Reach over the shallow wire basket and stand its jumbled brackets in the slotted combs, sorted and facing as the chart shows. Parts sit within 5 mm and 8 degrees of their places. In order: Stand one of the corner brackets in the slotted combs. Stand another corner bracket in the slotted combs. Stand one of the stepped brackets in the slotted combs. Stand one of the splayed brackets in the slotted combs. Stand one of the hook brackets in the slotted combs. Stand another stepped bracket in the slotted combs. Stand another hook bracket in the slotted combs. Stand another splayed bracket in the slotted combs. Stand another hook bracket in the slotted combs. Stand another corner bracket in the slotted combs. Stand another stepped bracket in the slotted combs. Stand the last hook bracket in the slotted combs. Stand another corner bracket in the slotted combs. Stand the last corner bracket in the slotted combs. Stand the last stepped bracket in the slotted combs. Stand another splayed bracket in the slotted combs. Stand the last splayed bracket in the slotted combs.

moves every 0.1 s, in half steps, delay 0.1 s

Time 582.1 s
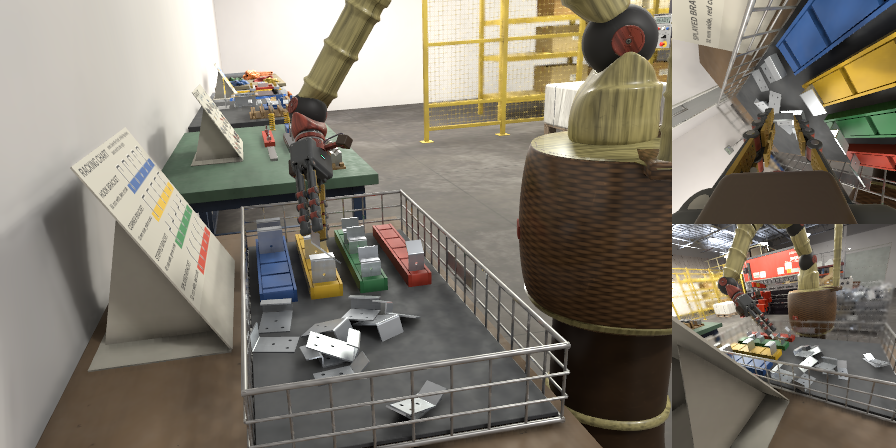C518 R482590510505572431536563568031e546459546

R546470584497442551500
R547484582497442551500
R547498582496442549500
R547504582496442549500
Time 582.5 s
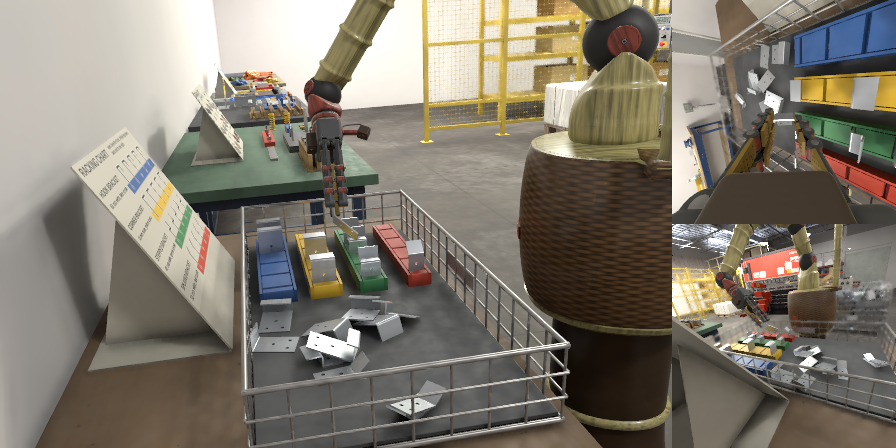C518 R491584528506573432480568571031e554454554

R549510581496442549500
R552512581494442551500
R553514580494442551500
R554514577494442551500
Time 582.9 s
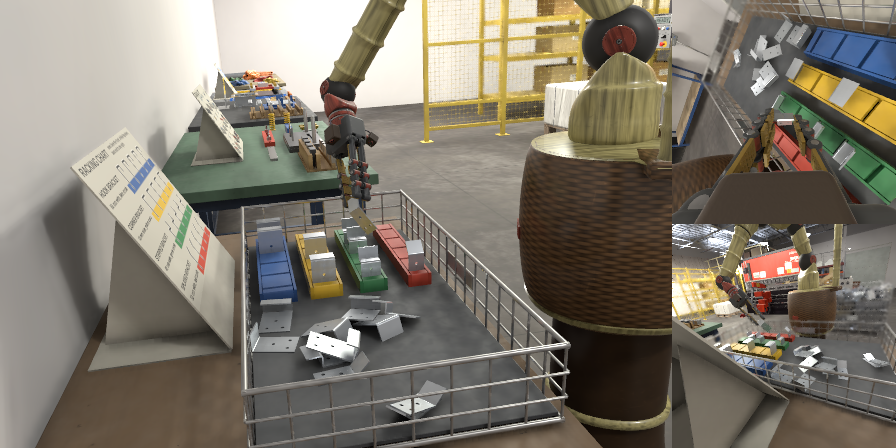C518 R501586545509573432431554549031e558456563

R555518576494442551500
R554524575494442551500
R552528569493446546500
R546528561494452541500
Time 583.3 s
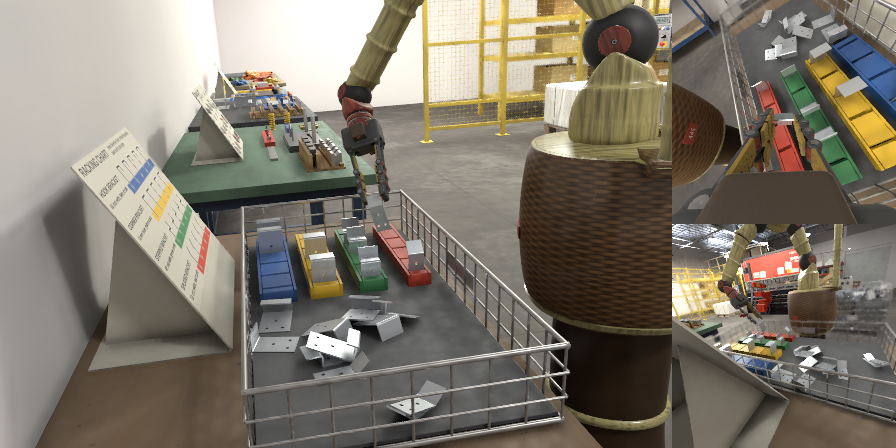C518 R512590561510572432403524510031e563459572

R535522541495466529500
R521512524498480517500
R510504510501490507500
hold
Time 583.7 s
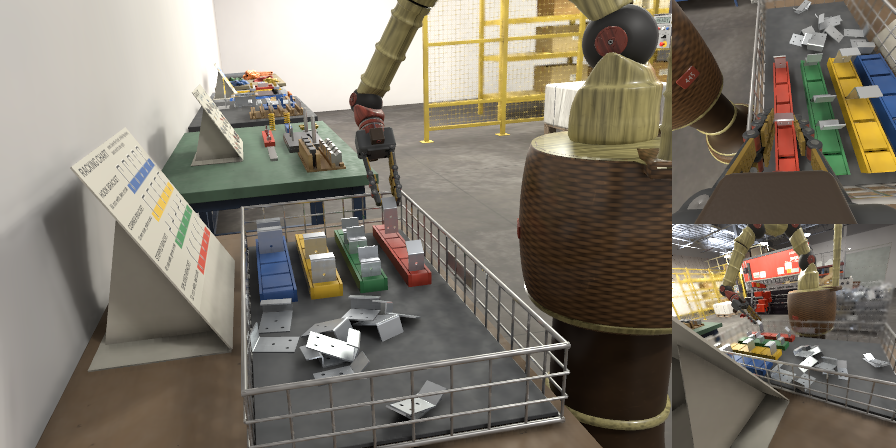C518 R520595571512572432401501484031e565464578

hold
hold
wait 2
R502496496
R501498494
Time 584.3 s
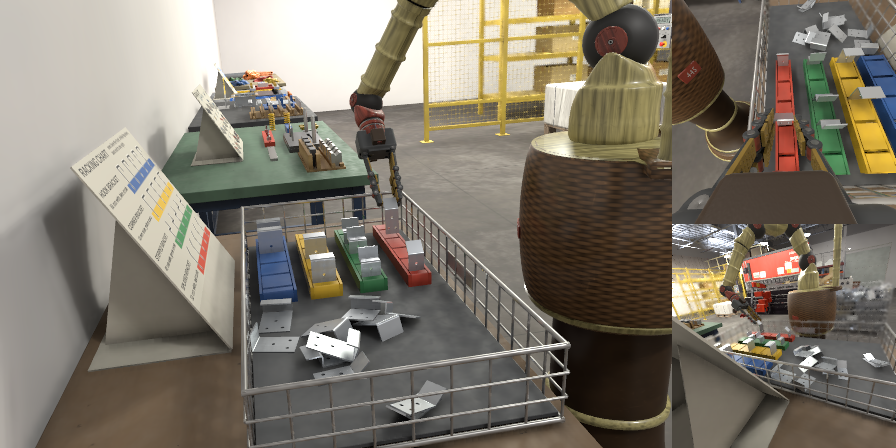C518 R520595572512572432401501483031e565464578

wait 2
R502496499
hold
R502498499
R502502499501500502500
